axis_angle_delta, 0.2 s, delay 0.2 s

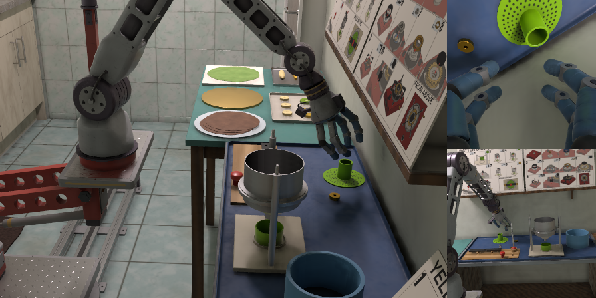R 964 -146 116, 52 -15 -84, 54 82 19, 53, tips 19 -34 147, 18 35 147, -18 34 147, -18 -35 147. Camera 694 -1388 675, -3 91 -42, 100 4 2

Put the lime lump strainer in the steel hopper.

position: 1.8 3.6 -2.3; rotation: -0.37 0.21 0.91 25.3; gripper: 5.4; thumb: 0.0 0.0 0.0; index: 0.0 0.0 0.0; middle: 0.0 0.1 0.0; ring: 0.0 -0.1 0.0
